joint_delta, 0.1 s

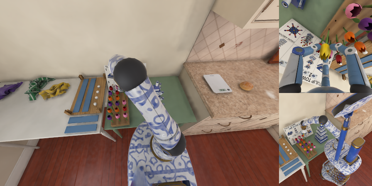R joints -51 34 -25 99 11 42 -76, 506 252 248, 17 -2 -98, -16 99 -5, 29, tips 0 -23 146, 19 11 146, -19 11 146. Torso joints 593. Base. Camera 12 146 866, 57 -4 -82, -7 -100 0

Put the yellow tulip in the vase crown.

R496502494499505501496485t500508497i491496496m509493495 B500500500
